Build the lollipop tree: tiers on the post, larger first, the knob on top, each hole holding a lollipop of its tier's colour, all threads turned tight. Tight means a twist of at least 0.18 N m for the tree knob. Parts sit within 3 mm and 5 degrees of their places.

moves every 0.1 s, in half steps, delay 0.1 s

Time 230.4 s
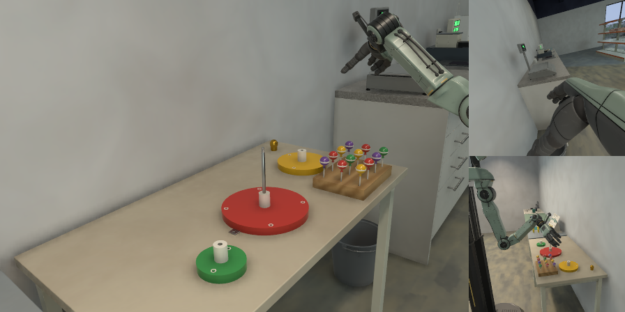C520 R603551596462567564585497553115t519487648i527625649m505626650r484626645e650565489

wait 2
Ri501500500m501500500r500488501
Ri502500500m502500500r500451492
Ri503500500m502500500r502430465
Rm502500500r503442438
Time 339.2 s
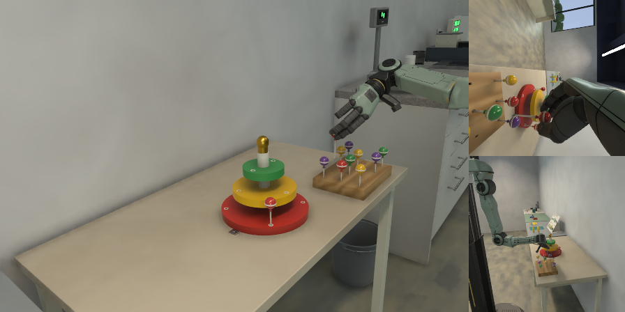C520 R567592534426567508478488403020t520536648i531575650m508575650r486552568e657554486

R440526423499482502500
R439530425499480502500
R438534427499480502500
R437538433500482500500
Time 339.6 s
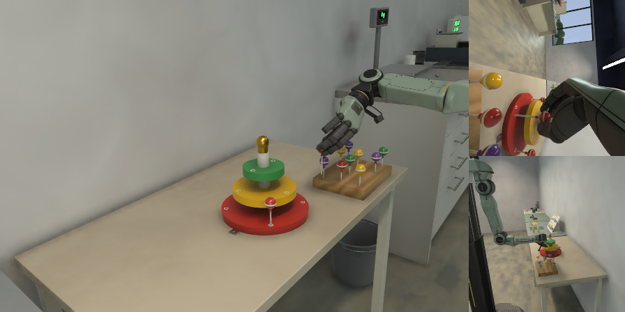C520 R553598517426567498492488401020t520536648i531575650m508575650r486552568e653553487

R439540439500482500500
R452538456497484501500
R469532476497490501500
R485518490500496500500
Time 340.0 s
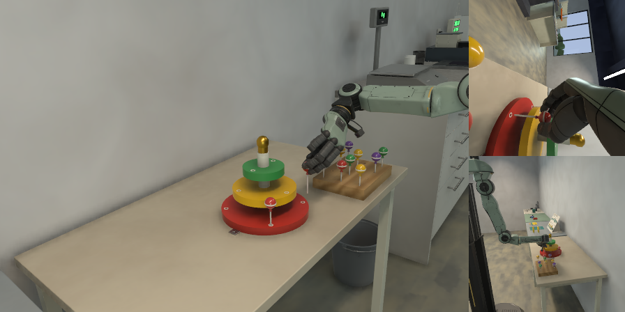C520 R543605507427567489503487401020t520536648i531575650m508575650r486552568e647552489

R497506496
hold
hold
hold
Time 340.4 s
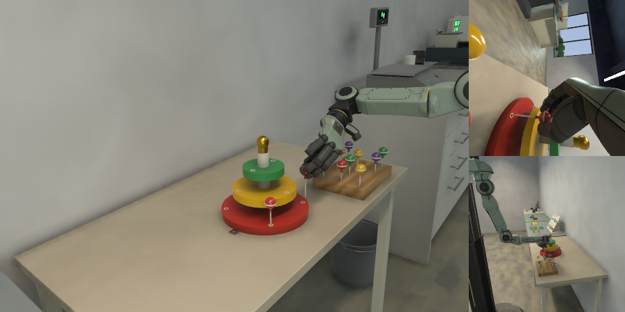C520 R542607506427567489503487401020t520536648i531575650m508575650r486552568e645552490

hold
hold
hold
hold
R494506499
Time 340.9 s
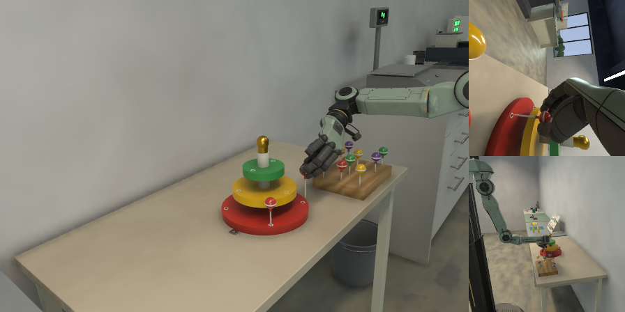C520 R542607506427567489503487401020t520536648i531575650m508575650r486552568e645552490

R490512497
R491512496
R495510497
R496508498
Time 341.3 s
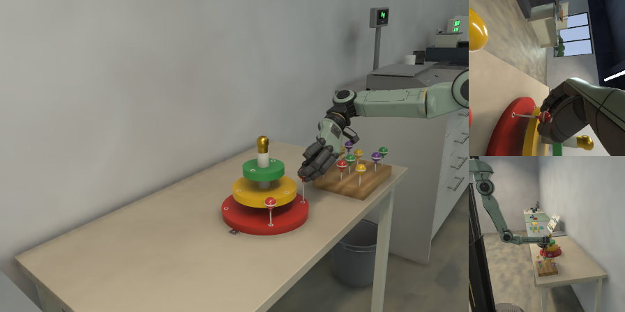C520 R540609505427567489503487401020t520536648i531575650m508575650r486552568e643551491

R496508498
R498510499
R500514500
R503516499
